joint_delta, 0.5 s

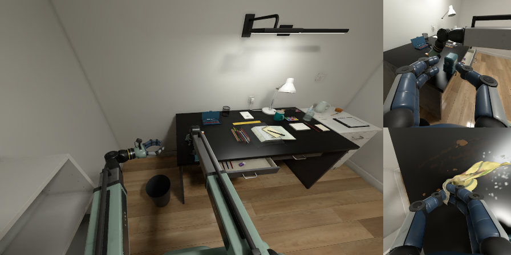R joints -5 85 272 4 -58 110, 845 -87 777, 44 10 -89, -24 -95 -22, 0, tips 0 -7 146, 12 6 148, -12 5 147. L joints 19 88 56 80 -82 -1, 608 111 997, 44 -88 -17, -89 -45 0, 30, tips 0 24 146, 12 -23 146, -12 -23 146. Torso joints 549. Camera 47 -10 1535, 80 -9 -60, -11 -99 0

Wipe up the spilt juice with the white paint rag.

R476499500477509524500t500512494i500490495m500491496 L500500500500500500501t500501500i500500500m500500500
